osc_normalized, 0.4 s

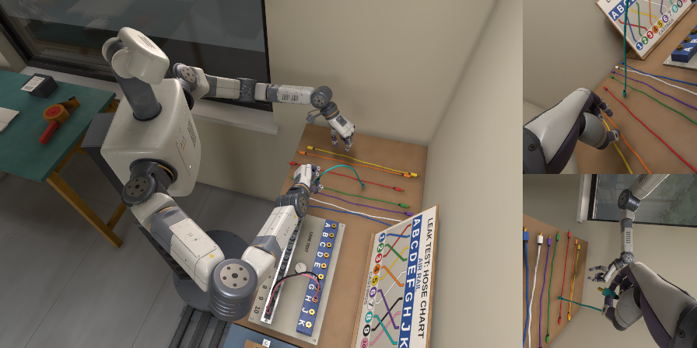R 531 -25 257, 72 37 -58, -39 91 10, 1, tips 18 35 106, 18 57 108, 6 45 63, -10 42 56, -22 42 51. L 641 232 116, 5 -12 -99, -79 60 -11, 16, tips 15 -25 124, 15 -68 125, 6 -44 74, -10 -40 66, -21 -39 59. Base. Camera 443 -677 1203, -9 58 -81, 100 4 -8

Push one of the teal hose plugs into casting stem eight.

[0.010, -0.098, 0.045, -0.013, -0.299, 0.188, 1.00, 0.000, 0.000, 0.000, 0.000, 0.000, 0.000, 0.000, 0.000, 0.000, 0.000, 0.000, 0.000, 0.000, 0.000, 0.000, 0.225, -0.072, 0.000, -0.005, 0.070, 0.079, 0.67, 0.000, 0.000, 0.000, 0.000, 0.000, 0.000, 0.000, 0.000, 0.000, 0.000, 0.000, 0.000, 0.000, 0.000, 0.000, 0.000, 0.000, 0.000]
